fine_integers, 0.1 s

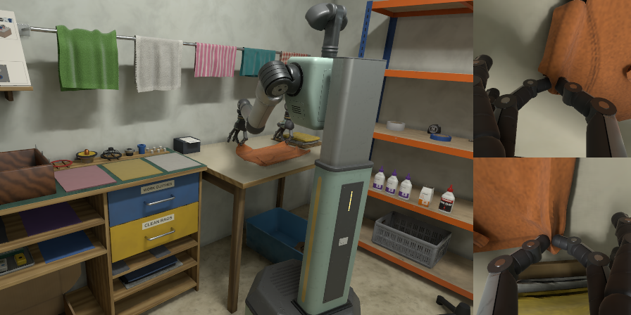R 704 -306 801, 5 1 -100, 95 30 5, 1, tips 0 -11 143, 23 77 145, 0 7 144, -23 86 142. L 676 51 813, 4 3 -100, -95 -31 -5, 0, tips 0 11 144, 23 -78 145, 0 -7 144, -23 -78 145. Base. Camera -973 927 1286, 85 -44 -29, -45 -89 6
70402,-30641,80098,18383,25082,628,69,0,-1135,14347,2303,7731,14523,0,704,14435,-2303,8616,14186,67618,5075,81349,-25039,18205,-295,36,0,1132,14366,2303,-7764,14519,0,-674,14398,-2303,-7781,14502,0,0,0

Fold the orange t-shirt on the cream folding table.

70172,-30720,80341,18327,24992,1083,0,0,-247,13985,2303,7828,14506,0,-623,13800,-2303,8924,13952,66769,4890,82443,-24855,18071,-516,0,0,133,13942,2303,-7731,14534,0,579,13840,-2303,-7836,14520,-6,-14,1
